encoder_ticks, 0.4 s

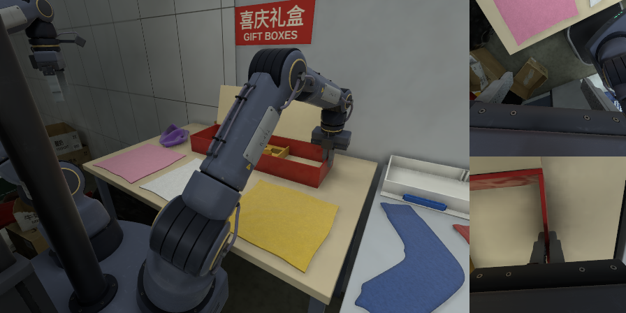R joints -2 42 -30 63 3 64 -11, 596 -383 53, 13 -2 -99, -17 -99 0, 5. L joints -2 -18 -7 87 -23 107 -53, 251 380 304, 0 0 -100, -64 -77 0, 110. Torso joints 364. Base. Camera -185 -408 433, 81 39 -44, 42 -91 -3
2020,2527,1704,2770,2078,2775,1924,5,2030,1847,1967,3040,1787,3265,1450,110,364,0,0,2048

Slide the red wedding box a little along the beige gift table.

2050,2520,1706,2764,2081,2778,1898,0,2030,1847,1968,3040,1787,3265,1450,110,364,0,0,2048
